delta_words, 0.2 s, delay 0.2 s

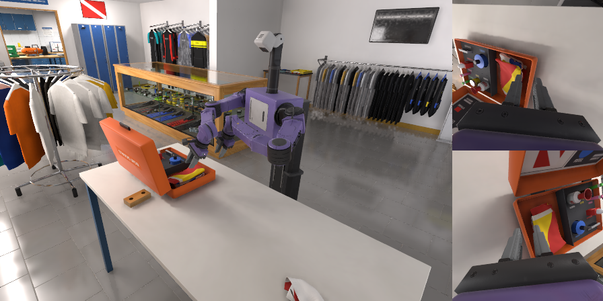R -166 582 1124, -44 88 15, -56 -40 72, 26. L -24 581 1254, -31 91 28, 62 42 -66, 26. Base. Camera 776, 1 41 91, 100 -2 0

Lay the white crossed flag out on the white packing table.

R right 9 up 3 near 1 cw 6 tipright 4 L right 36 up 4 near 67 tipnear 4 cw 9 tipright 4 open 3
